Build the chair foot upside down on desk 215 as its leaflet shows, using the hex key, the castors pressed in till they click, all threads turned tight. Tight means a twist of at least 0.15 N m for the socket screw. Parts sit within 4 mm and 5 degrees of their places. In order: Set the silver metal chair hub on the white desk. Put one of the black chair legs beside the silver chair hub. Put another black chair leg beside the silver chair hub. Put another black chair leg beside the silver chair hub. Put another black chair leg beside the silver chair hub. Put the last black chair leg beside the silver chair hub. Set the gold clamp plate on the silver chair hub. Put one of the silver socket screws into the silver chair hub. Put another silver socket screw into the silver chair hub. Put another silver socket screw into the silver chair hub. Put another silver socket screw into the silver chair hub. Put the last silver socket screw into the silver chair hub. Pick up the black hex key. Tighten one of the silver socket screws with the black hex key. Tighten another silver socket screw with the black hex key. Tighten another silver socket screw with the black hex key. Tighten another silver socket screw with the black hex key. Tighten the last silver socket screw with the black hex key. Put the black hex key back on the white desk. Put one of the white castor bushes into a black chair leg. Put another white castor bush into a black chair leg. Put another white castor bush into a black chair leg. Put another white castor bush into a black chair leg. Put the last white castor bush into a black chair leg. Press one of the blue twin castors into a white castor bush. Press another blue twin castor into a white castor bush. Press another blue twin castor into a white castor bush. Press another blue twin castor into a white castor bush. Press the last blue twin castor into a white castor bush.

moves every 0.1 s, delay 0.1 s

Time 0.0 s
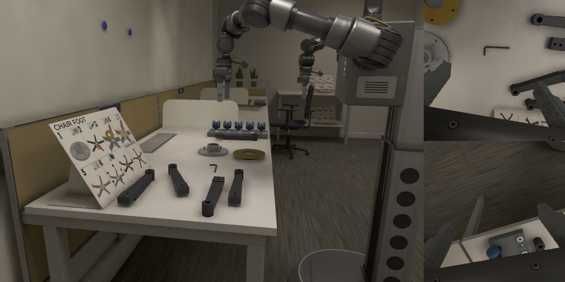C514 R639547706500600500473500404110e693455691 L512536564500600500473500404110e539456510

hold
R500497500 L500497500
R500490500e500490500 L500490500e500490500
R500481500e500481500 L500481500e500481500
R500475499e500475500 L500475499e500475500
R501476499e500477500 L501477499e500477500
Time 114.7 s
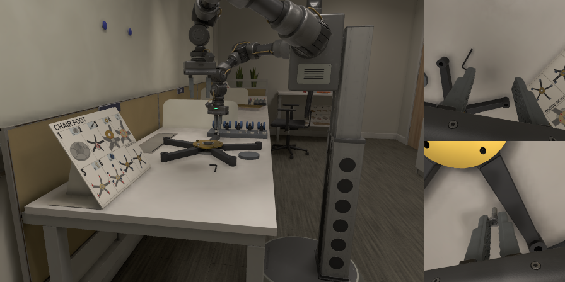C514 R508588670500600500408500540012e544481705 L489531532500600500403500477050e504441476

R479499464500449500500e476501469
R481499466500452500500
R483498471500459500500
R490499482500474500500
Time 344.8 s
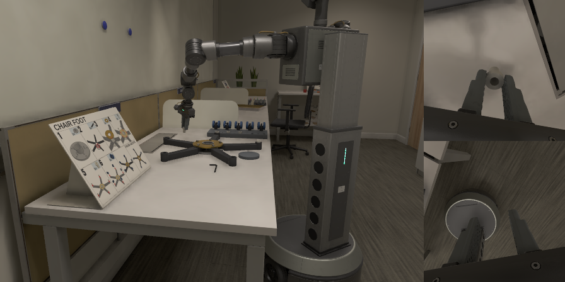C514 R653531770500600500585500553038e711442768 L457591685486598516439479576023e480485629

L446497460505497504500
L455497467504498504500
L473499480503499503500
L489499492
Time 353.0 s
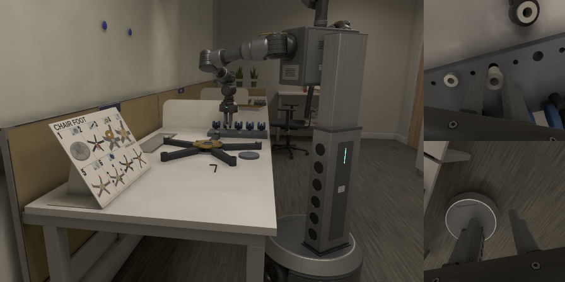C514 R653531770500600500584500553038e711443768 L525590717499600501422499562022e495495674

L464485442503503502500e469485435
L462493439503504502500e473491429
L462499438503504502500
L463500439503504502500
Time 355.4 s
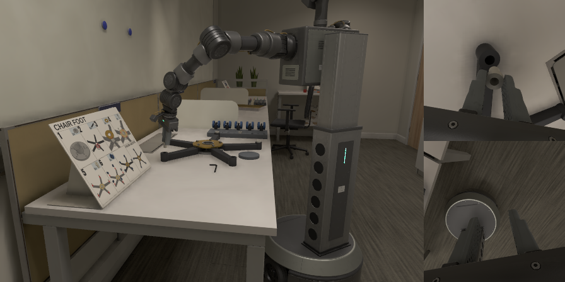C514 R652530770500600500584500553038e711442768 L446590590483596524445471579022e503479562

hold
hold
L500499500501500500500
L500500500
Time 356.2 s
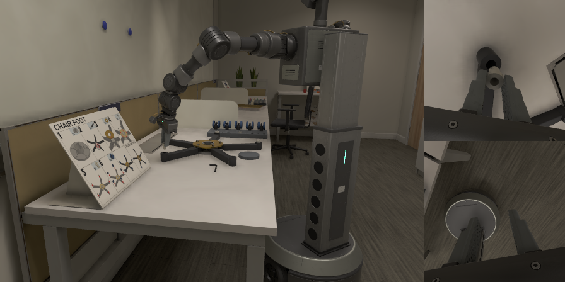C514 R652531770500600500584500553038e711442768 L446590590483595525445470578022e503480563

L497515502
L499510501
L501504498
L503502497
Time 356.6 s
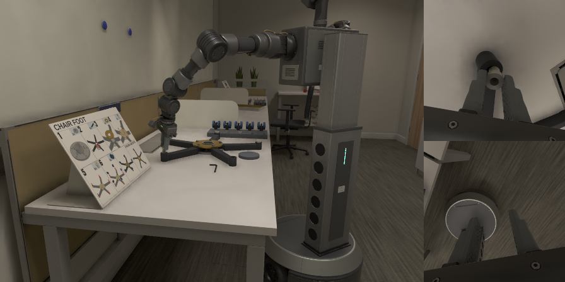C514 R652531770500600500584500553038e711442768 L445595590483595525445470578021e500482566

L502501498499500500500
L500502500496500498500
L499503501491500494500
L498503502487500490500
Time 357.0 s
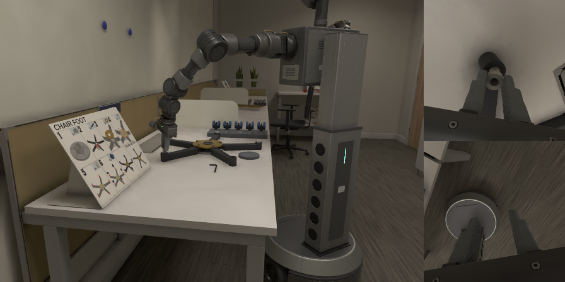C514 R653530770500600500585500553038e711442768 L445596590484596522445473579021e500482566

L498504503484500488500
L498504503484500489500
L499503502489500493500
L500501501495500497500
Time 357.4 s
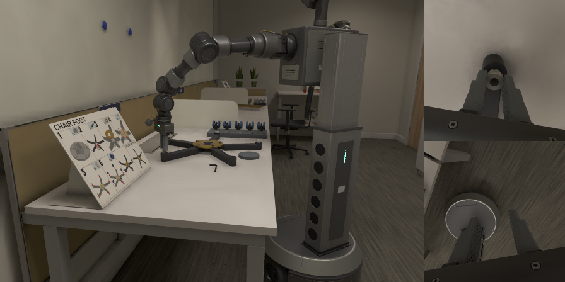C514 R652531770500600500585500553038e711442768 L444597591498600503443497582021e492483579

L500500500
hold
hold
L500505500
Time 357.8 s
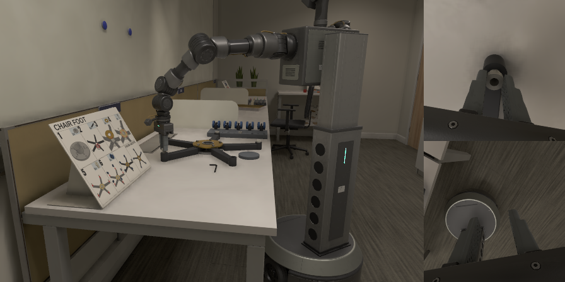C514 R653530770500600500584500554038e711442768 L444597591500600501443499582021e490484582

L500509500
L501509500
L501506500500500500517
hold
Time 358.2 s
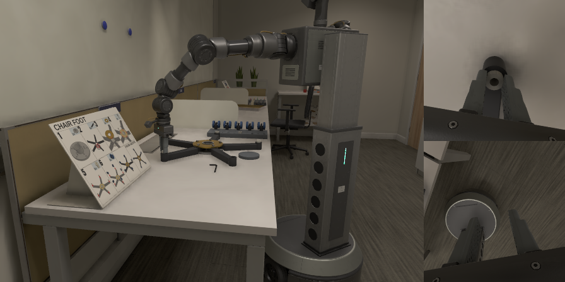C514 R652531770500600500584500553038e711442768 L444600591500600501443499582021e489485584

L500501500
hold
hold
hold
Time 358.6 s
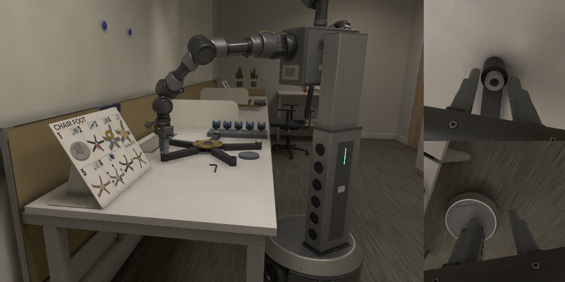C514 R652531770500600500584500553038e711442768 L444601591500600501443499582038e489485585

L500494500
L501488501
L502484503
L506485509
L517487527500498500500
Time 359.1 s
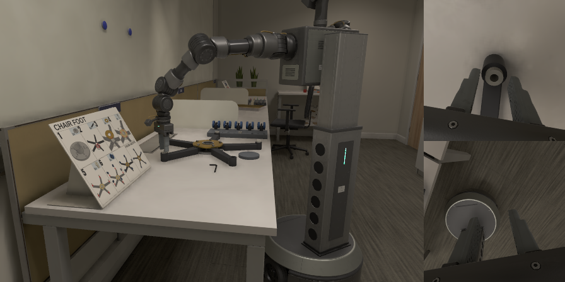C514 R652531770500600500584500553038e711442768 L445597591500600501443499582038e490484582

L529489546500497500500
L538492559500496500500
L541495561499496499500
L542498563500496499500
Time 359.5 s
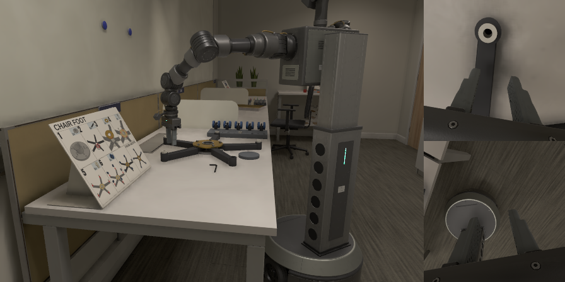C514 R652530770500600500584500553038e711442768 L454593605499600501440499580038e492482578

L542500563500496499500
L544501562500496500500
L544500561500496500500
L546500561500496499500
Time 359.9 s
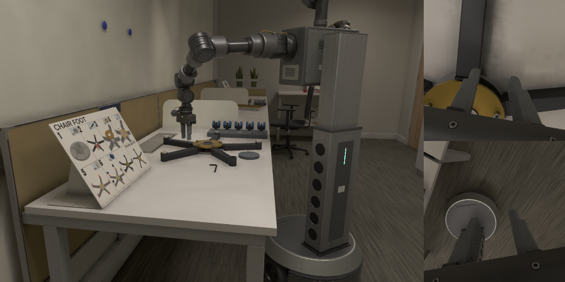C514 R652531770500600500585500553038e711442768 L469592629499600500436500577038e488483586

L546500560500496499500
L546500559500496499500
L547500560500496500500e488509561
L547500559500496500500e490507564
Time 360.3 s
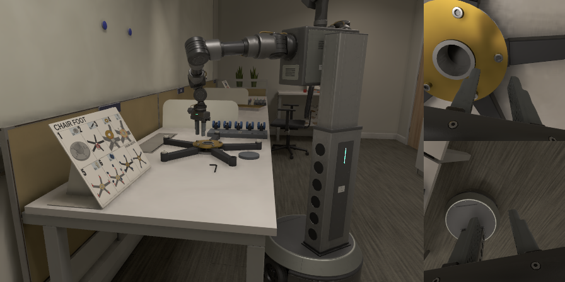C514 R653531770500600500584500553038e711442768 L487592651500600500432500573038e483486603

L548499558500496500500e495508570
L549499557500496499500e500510570
L550499557500496500500e506510575
L550500557500496500500e511509575
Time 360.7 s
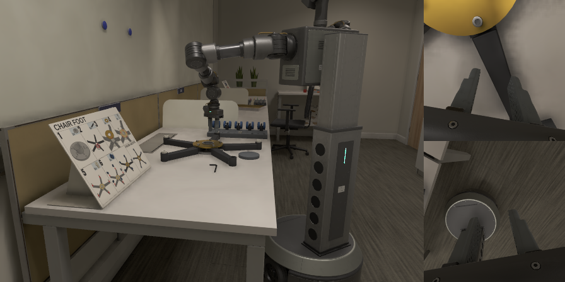C514 R653531770500600500584500553038e711443768 L505592673500600500428500570038e481490628

L551500557500496500500e518510576
L551500556500496500500e523509573
L552500554500496500500e529505572
L551501553500496500500e534504569
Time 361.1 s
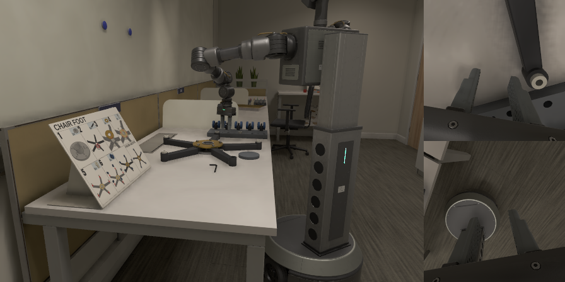C514 R652531770500600500584500553038e711442768 L524592694500600500425500566038e487493657

L548503549500497500500e536505561
L538508538500498500500e531510544
L527511526501498499500e524510529
L513509513
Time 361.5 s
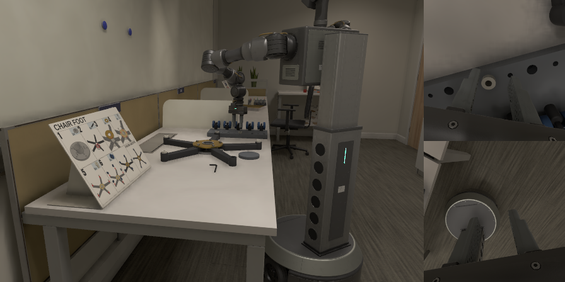C514 R653531770500600500584500553038e711442768 L542594713500600499422500563038e500496680

hold
L500501500
hold
hold
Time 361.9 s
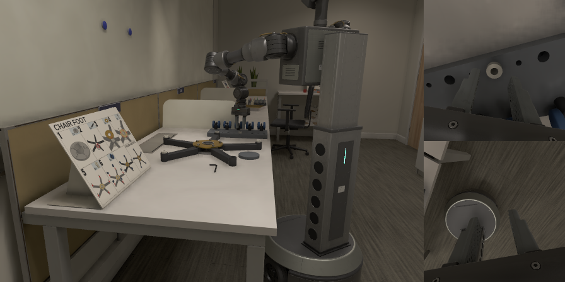C514 R652531770500600500584500554038e711442768 L545596716500600500421500561038e503497683

L500508500
L499515500
L499519499
L500515500500500501500
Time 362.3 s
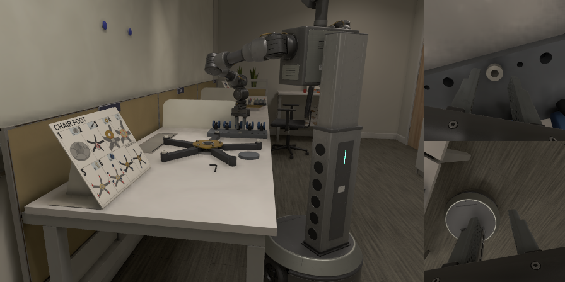C514 R653531770500600500584500553038e711442768 L545599716500600500421500562038e503499683

L501510500
L501506500
hold
hold
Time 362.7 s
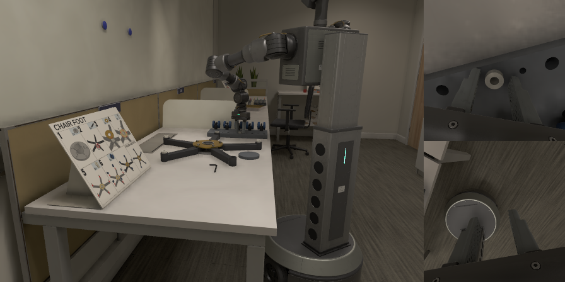C514 R653531770500600500584500553038e711442768 L545603716500600500421500562038e505502684

hold
L500500500500500499462
hold
L500500500500500500500
